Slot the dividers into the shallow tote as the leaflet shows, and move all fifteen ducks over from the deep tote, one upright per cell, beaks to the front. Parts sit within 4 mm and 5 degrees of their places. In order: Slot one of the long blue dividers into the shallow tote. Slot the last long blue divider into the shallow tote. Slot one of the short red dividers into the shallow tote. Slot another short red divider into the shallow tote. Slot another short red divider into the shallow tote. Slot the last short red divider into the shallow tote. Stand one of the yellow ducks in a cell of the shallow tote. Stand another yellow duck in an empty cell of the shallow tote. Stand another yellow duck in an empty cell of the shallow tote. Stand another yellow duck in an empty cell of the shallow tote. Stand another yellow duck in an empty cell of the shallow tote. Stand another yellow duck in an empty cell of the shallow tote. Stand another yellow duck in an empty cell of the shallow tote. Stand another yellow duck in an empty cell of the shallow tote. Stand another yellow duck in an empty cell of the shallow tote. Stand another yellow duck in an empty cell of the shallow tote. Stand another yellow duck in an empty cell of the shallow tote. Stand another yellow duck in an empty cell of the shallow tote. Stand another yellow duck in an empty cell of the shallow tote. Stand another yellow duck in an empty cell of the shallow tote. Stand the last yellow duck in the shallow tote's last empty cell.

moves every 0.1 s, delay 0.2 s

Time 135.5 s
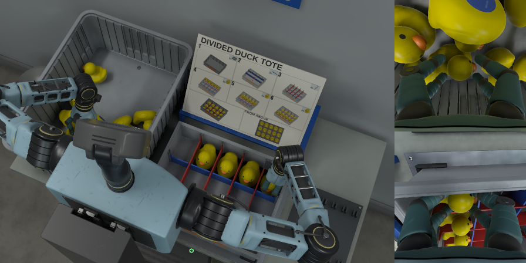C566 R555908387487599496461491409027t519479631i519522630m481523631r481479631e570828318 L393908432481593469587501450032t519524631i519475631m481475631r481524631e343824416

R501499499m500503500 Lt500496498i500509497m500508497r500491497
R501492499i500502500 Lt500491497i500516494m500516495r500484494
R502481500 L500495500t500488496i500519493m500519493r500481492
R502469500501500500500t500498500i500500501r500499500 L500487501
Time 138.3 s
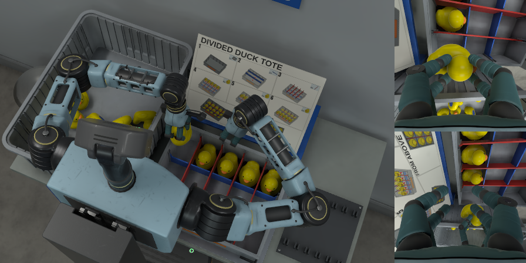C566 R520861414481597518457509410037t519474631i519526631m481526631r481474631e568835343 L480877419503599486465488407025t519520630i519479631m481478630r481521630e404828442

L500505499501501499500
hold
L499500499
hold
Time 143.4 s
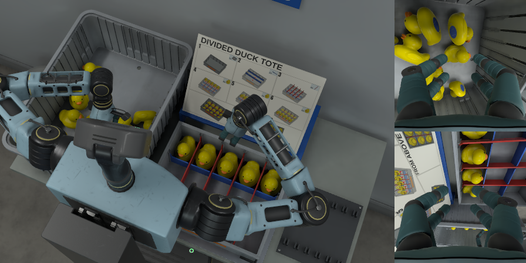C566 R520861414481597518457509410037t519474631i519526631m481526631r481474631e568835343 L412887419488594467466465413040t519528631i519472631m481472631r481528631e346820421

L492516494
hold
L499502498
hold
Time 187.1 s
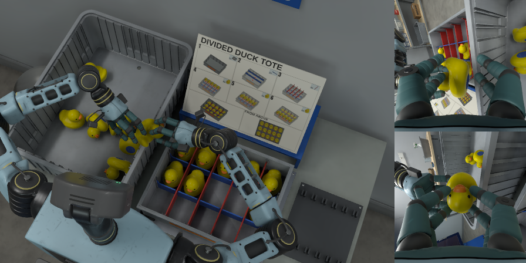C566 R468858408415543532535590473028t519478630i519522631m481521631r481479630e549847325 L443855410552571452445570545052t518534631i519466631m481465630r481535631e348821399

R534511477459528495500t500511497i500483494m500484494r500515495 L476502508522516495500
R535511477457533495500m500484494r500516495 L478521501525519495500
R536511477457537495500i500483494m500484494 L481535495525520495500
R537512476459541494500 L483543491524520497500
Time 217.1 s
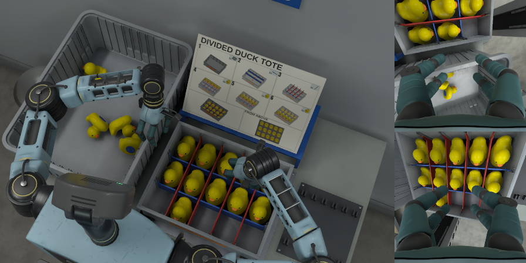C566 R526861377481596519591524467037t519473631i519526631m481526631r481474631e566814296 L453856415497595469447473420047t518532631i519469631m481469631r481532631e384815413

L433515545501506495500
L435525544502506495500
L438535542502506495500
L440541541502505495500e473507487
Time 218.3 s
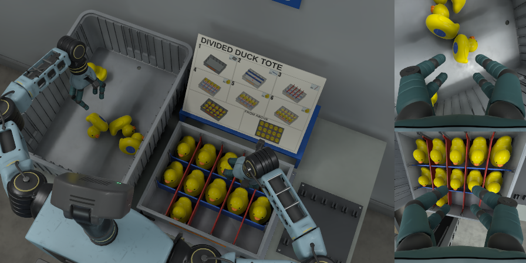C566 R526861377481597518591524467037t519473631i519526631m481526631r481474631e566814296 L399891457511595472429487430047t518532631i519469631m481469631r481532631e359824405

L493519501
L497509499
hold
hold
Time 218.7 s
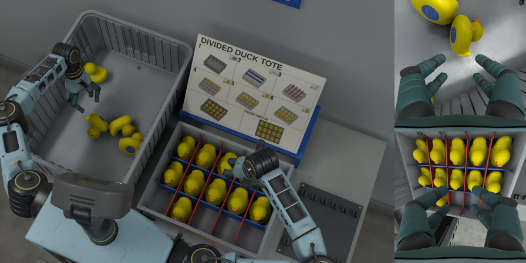C566 R526861377481597518591524467037t519473631i519526631m481526631r481474631e566814296 L395900458511596473428489431047t518532631i519469631m481469631r481532631e360828405

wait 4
L501499499
hold
hold
hold
L501506497t500503500i500497500m500497500r500503500
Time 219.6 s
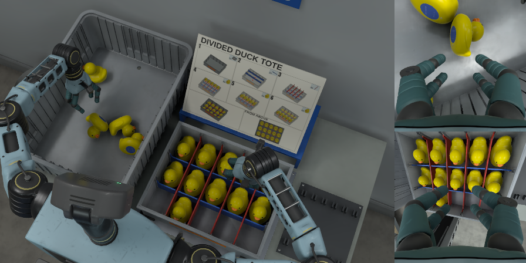C566 R526861377481597518591524467037t519473631i519526631m481526631r481474631e566814296 L395900458511596473428489431047t518532631i519469631m481469631r481532631e360828404

L502515494500500501500
L504525491i500497500m500497500
L504532490500501502500
L504530491
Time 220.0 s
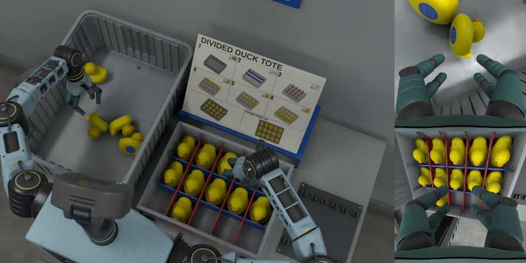C566 R526861377481597518591524467037t519473631i519526631m481526631r481474631e566814296 L396906457510596473428488431052t518535631i519466631m481466631r481534631e361829404

L503524492
L502516494
L501510495
L500505497
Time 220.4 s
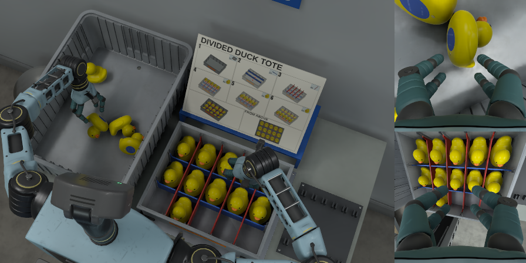C566 R526861377481597518591524467037t519473631i519526631m481526631r481474631e566814296 L397914454509596473428487432053t518535631i519466631m481466631r481534631e363833404

L500502499
hold
hold
hold
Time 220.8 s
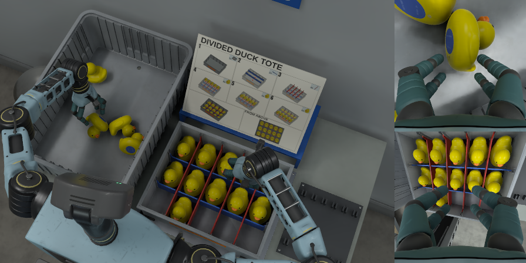C566 R526861377481597518591524467037t519473631i519526631m481526631r481474631e566814296 L397915454509596473428488432053t518535631i519466631m481466631r481534631e363834404

R495497501501497500500t500494500i500506500m500507500r500494500 L500500498t500494500i500506500m500506500r500494500
R489495504502492500500t500491500i500509500m500509500r500491500 Lt500488500i500512500m500512500r500488500
R478492509504485501500 Lt500488500i500512500r500488500
R469489514506479502500 L500501499t500488500i500512500m500512500r500488500
R461485518509473502500 L500500499t500497499i500505499m500502499r500497499
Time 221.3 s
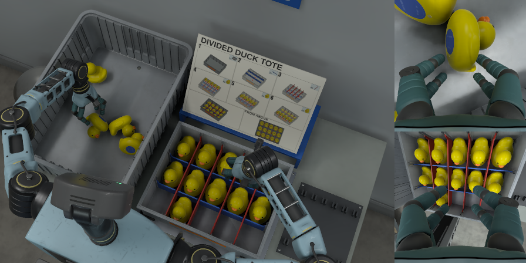C566 R523860379480596519594525475051t519466631i519533631m481533631r481467631e566814299 L397915454509596473428488432039t518527632i519472631m481474631r481526631e363834403

R456483520511470502500 L500499499t500493497i500514496m500507497r500492497
R453482521512468502500 L499491500t500488495i500521493m500513495r500487494
R453482521513468503500 L498480502499498500500i500522493r500487495
R453482521514468503500 L498463504497491499500t500485496i500524492m500512496r500488496
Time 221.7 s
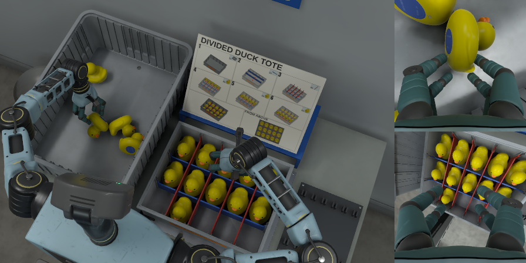C566 R510855385473594521596527505054t519465631i519535631m481535631r481465631e565816311 L397915454509596473428488432038t518526631i519472632m481480629r481519630e363834403

R452482520515469502500 L498448504493482499500
R452482521516469502500 L501440498485467499500r500497499e493480503
R452482521517470502500 L506438490477454499500m500501500
R453482521518470502500 L513441478470446501500
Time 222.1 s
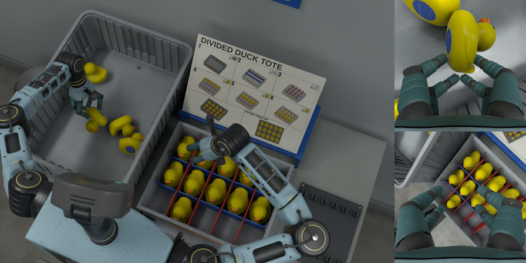C566 R492848395461589523584523550054t519465631i519535631m481535631r481465631e561818325 L397899455515594469442483420036t518525630i519473631m481492625r481507625e359828404

R453482521519470502500 L518443468466445502500
R453482521519471501500 L522445463462448505500
R453482521520471501500 L523446460459451506500
R453482521521472501500e475497530 L523447460455454508500
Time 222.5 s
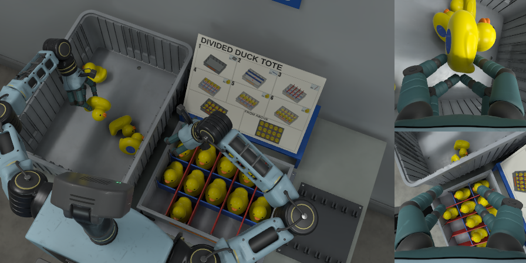C566 R477843402453584525563512577054t519465631i519535631m481535631r481465631e554819337 L401882448535582456493455411036t518525630i519472631m481492626r481507625e352824401

R454482521522473501500 L523447459452456509500e479489486
R453483521523473501500 L524446459448459511500
R454485521524474501500 L524446458446463512500
R456493519522476501500 L523449461447469512500
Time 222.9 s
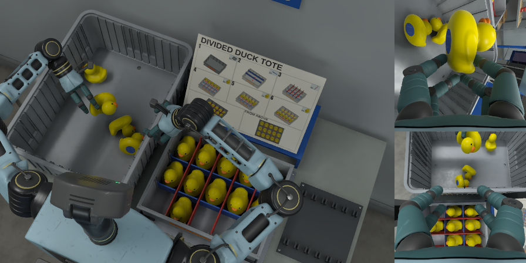C566 R459836412443577527529488595054t519465631i519535631m481535631r481465631e545818348 L410861432557558442545419463036t518525630i519472631m481492626r481507625e344820396

R461501517520480501500 L521455465450475511500
R470507513514486501500 L517465472460482509500
R480508509509492501500 L512475480470489506500
R490506504 L507485488483494503500
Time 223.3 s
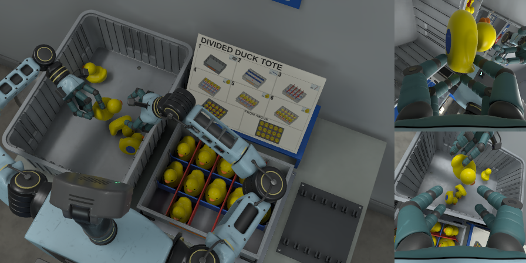C566 R446835418436572528506468594054t519465631i519535631m481535631r481465631e535819355 L417846421569536437559422521036t518525630i519472631m481492626r481507625e338817390

hold
L502497497497499500500
hold
hold
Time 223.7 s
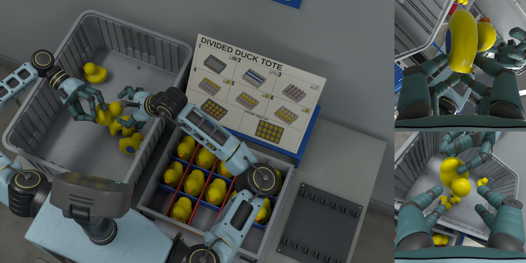C566 R442837420435570529501463593054t519465631i519535631m481535631r481465631e534820356 L419841417573527437561432541036t518525630i519472631m481492626r481507625e336816388

hold
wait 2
R502499498 L501500498
R503499498
hold
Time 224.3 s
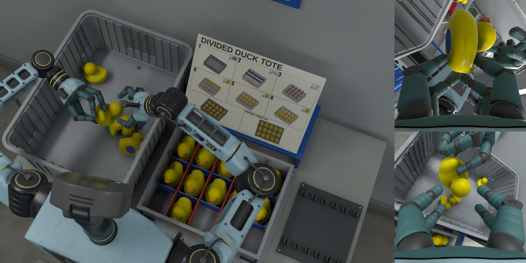C566 R442837420435570529502463593054t519465631i519535631m481535631r481465631e534821356 L419841417573526436561432541036t518525630i519472631m481492626r481507625e336816389

hold
Lt500487497
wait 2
R491506503499497496500t500505500i500495500m500495500r500505500
R483512507497495494500
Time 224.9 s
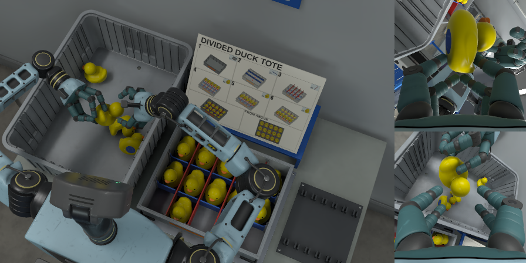C566 R442837420435570529502463593054t519465631i519535631m481535631r481465631e534821356 L419841417573526436561432541036t518525631i519473631m481492626r481507625e336816389

R479515507497495494500t500505500i500495500r500505500
R483514505t500505500i500495500m500495500r500505500
R489511502t500505500i500495500m500495500r500505500
R495508500t500505500i500495500m500495500r500505500
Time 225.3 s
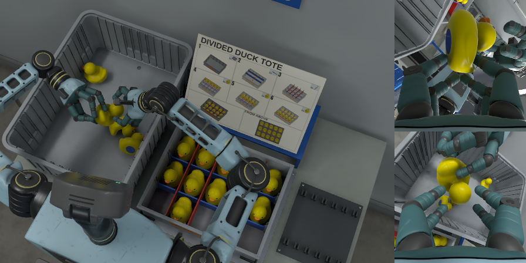C566 R436842423438575523494466594042t519471631i519530631m481529631r481471631e526819360 L419841417573526436560432541036t518525631i519473631m481492626r481507625e336816389

R497504499t500505500i500495500m500495500r500505500
Rt500505500i500495500m500495500r500505500
Rt500505500i500495500m500495500r500505500
Rt500505500i500495500m500495500r500505500
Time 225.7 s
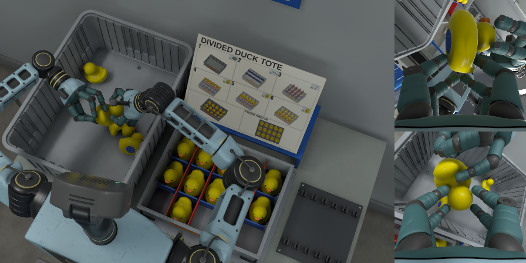C566 R435843423438575523494466594032t519476631i519525631m481525631r481475631e525820361 L419841417573526436561432541036t518525631i519473631m481492626r481507625e336816389

Rt499500500i500495500m500501500r500500501
Rt500503499i500495499m500495499r500505499
Rt500508497i500488496m500487496r500512496
Rt500512496i500483494m500482494r500518493
Rt500509497i500487495m500486495r500514495 Lt500493499i500513497
L500499499t500499500i500499500r500499500
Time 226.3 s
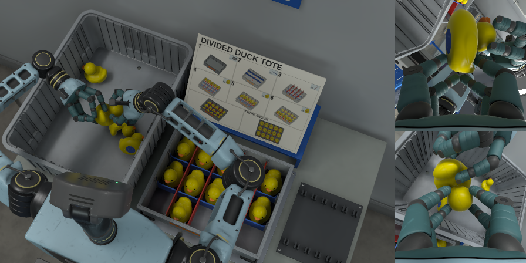C566 R434844423438575524495466594025t519480630i519521631m481521631r481479631e525820361 L419841417573526436560432541037t519525631i519472631m481492626r481507625e336816389

Ri500487496m500486496r500514496 Lt500502500i500498500m500498500r500502500
Rt500509497i500486495 Lt500504500i500496500m500495501r500505501
R505500496499501500500r500515495 L499499500t500511500i500490500m500482503r500518503
R511501491497502500500m500485495 L495497503t500512500i500490499m500479504r500522504
R521504481491508499500i500485495 L488494509t500506500i500496500m500480504r500520504
R533509471481515498500m500484495r500516495 L479491516t500501500i500501500m500486503r500514503
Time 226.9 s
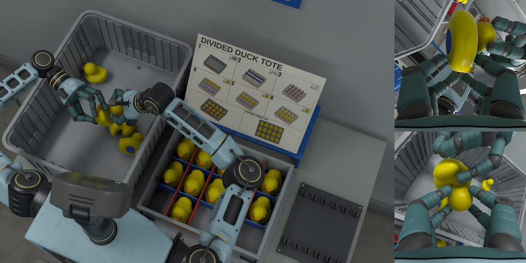C566 R436844422438575523495467594025t519480630i519521631m481521631r481479631e526820360 L418841417573526436560432541054t518535631i519464632m481480628r481520628e336816389

R544514461472524497500t499510497i500484494m500483494r500517494 L471490522t500498500i500503500
R553519454465532495500t499511496i500482493m500481493r500519493 L465489526r500505501
R557522450461538492500 L462490527m500498500
R559524448460541490500 L463491525
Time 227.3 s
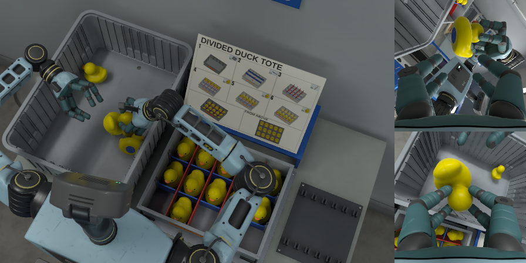C566 R449848410444582516520494598024t519480630i519520631m481521631r481479631e537821354 L409838425573526437560432541055t518536631i519465631m481467631r481533631e338816390

R559525448462543488500 L469493520m500499500
R559525448464544486500 L477495514m500499500
R559525447466545484500 L486497508
R559525447468546482500
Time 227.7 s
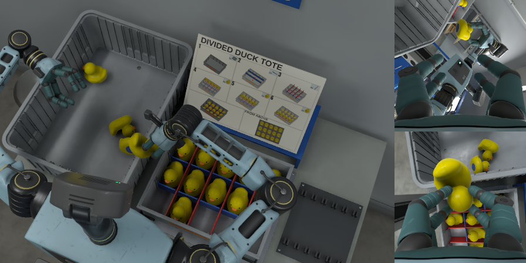C566 R469857392458591502565529570024t519480630i519520631m481521631r481479631e550821342 L398836434573526437560432541054t518535631i519465631m481466631r481534631e341817393

R559525447470546480500
R559525448472547478500
R559525448475547476500
R559525448477548473500
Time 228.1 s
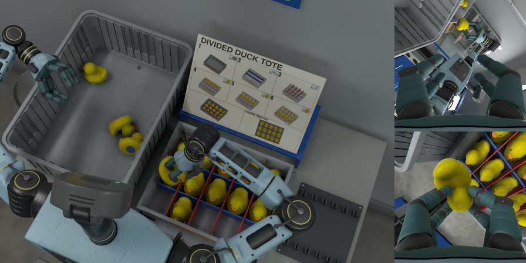C566 R489866373474596486595528513024t519480630i519520631m481521631r481479631e559819328 L396835435573526436560432541054t518535631i519465631m481465631r481534631e342817394

R556525450480546472500
R552526453483543472500
R542524462487536476500
R531521472491526481500
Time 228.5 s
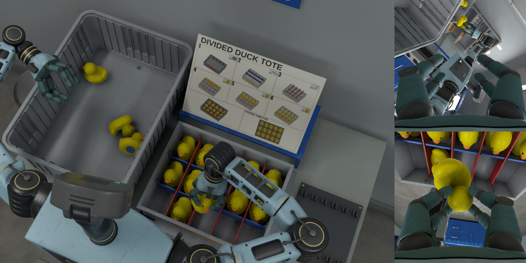C566 R506874357489596473592500462024t519480630i519520631m481521631r481479631e564819314 L396835435573526436560432541054t518535631i519465631m481465631r481534631e342817394

R518515483495516487500
R509508491
hold
hold
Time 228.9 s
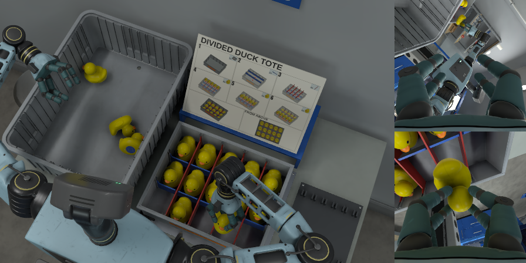C566 R516881348499593464574476437024t519480630i519520631m481521631r481479631e565819309 L396835435573526436561432541054t518535631i519465631m481465631r481534631e342817394

hold
R500508499
R500517499
R500529499
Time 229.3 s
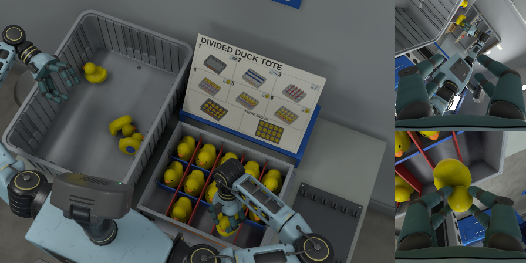C566 R516881347500593464573476437024t519480630i519520631m481521631r481479631e565819309 L396835435573526436561432541054t518535631i519465631m481465631r481534631e342817394

R500537499e497510505
R500540499
R500539499
R500534499
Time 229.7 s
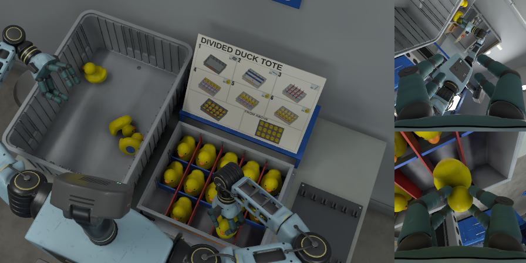C566 R516893347500593463573475437024t519480630i519520631m481521631r481479631e564823311 L396835435573526436561432541054t518535631i519465631m481465631r481534631e342817394

R500529499
R500523499
R500518498
R500513498
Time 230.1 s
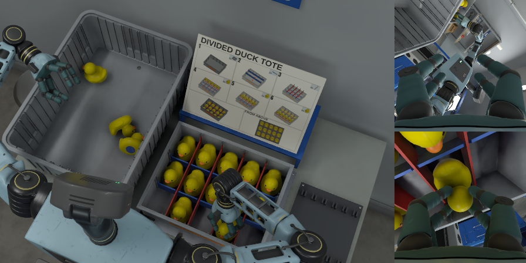C566 R516904348500593463574475437024t519480630i519520631m481521631r481479631e562827312 L396835435573526436561432541054t518535631i519465631m481465631r481534631e342817394

R500508499
hold
hold
Rt500510497
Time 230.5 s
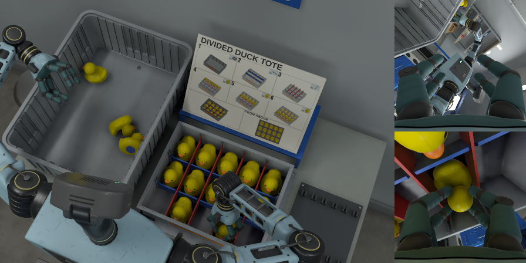C566 R516908347500593464574476437024t519480630i519520631m481521631r481479631e562828313 L396835435573526436561432541054t518535631i519465631m481465631r481534631e342817394

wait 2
R500502499t500505499i500491497m500490497r500510497
Rt499500500i500501500m500501500r500501500
Rt500498500i500502500m500502500r500498500
R501500500t500496500i500503500m500503500r500495500
R501493502t500496500i500502500m500502500r500496500
R501482505
R500465511i500502500
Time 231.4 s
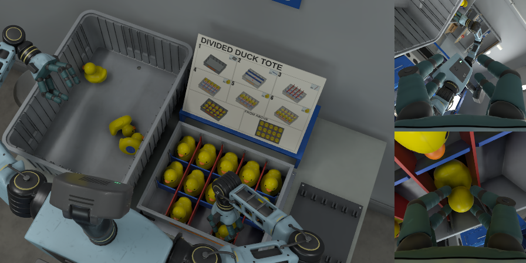C566 R516907348500593464574476437032t519476630i519524631m481525631r481475631e562828313 L396835435573526436561432541054t518535631i519465631m481465631r481534631e342817394

R499449514t500498500m500501500r500499500
R499434512t500498501
R500425507i500501500r500499500
R501424501e505472500
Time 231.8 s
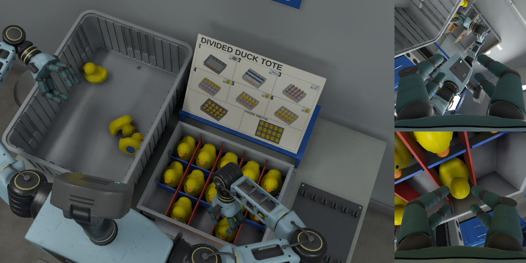C566 R516888353500594465573476436036t519474631i519526631m481526631r481474631e563823314 L396835435573526436560432541054t518535631i519465631m481465631r481534631e342817394

R501430499t500499500
R500445498
R500461499
R500478499
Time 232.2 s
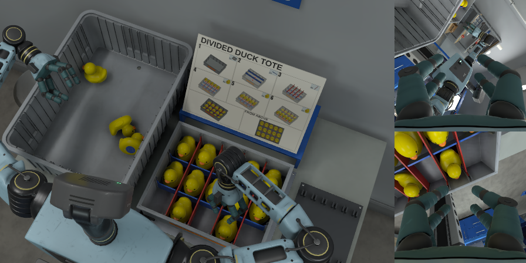C566 R516868353500594465574476436037t519473631i519526631m481526631r481474631e565815313 L396835435573526436560432541054t518535631i519465631m481465631r481534631e342818394

hold
hold
hold
hold
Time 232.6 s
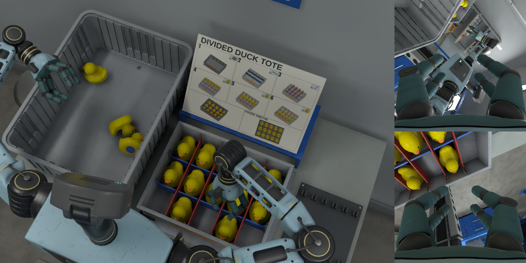C566 R516862353500593464574476437037t519473631i519526631m481526631r481474631e565813313 L396835435573526436561432541054t518535631i519465631m481465631r481534631e342818394

B500496500
B500484500
R502500498 B500468500
B500456500
B499453500
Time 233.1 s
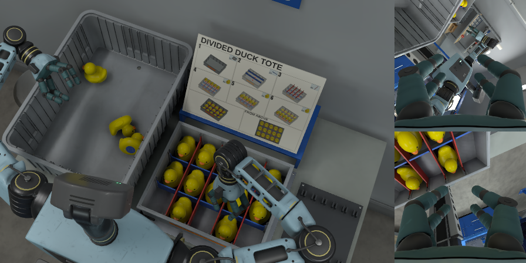C566 R521862351501593464573475437037t519473631i519526631m481526631r481474631e571813310 L401836433573526436560432541054t518535631i519465631m481465631r481534631e348817392

B499458500
B500470500
hold
hold
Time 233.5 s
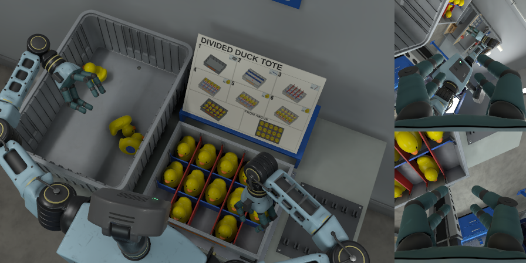C566 R539863343499593464574476437037t519473631i519526631m481526631r481474631e587813304 L420835424572527436561432541054t518535631i519465631m481465631r481534631e364817385

hold
hold
hold
hold
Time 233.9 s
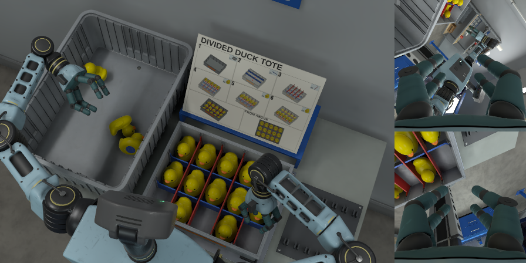C566 R538862344500593464573475437037t519473631i519526631m481526631r481474631e587813304 L418836425573526436560432541054t518535631i519465631m481465631r481534631e364817385

hold
hold
hold
hold
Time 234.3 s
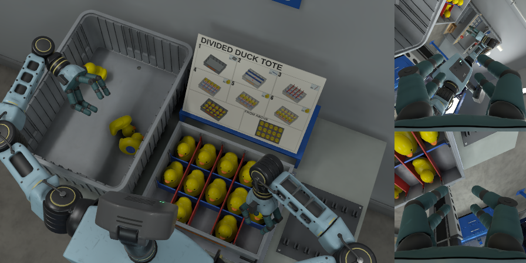C566 R539862343500593464574476437037t519473631i519526631m481526631r481474631e587813304 L419835425573526436561432541054t518535631i519465631m481465631r481534631e365817385

hold
L500506500506501501500t500499500
L499514504513503502500
L498528508524507504500
